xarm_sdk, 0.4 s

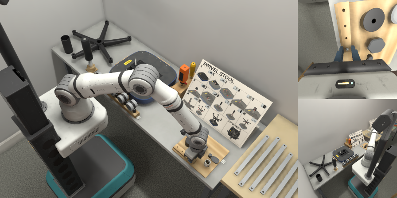R 341 -536 717, 0 1 -100, 100 1 0, 25. Base. Camera -239 -814 1965, 43 44 -79, 72 -70 0
arm.set_servo_cartesian([340.7, -536.4, 716.6, -180.0, -0.3, 90.8])
arm.set_gripper_position(190)
base.move(0.0, 0.0, 0.0)

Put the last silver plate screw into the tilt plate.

arm.set_servo_cartesian([340.1, -536.0, 715.1, -180.0, -0.3, 90.8])
arm.set_gripper_position(0)
base.move(0.2, 0.0, 0.0)
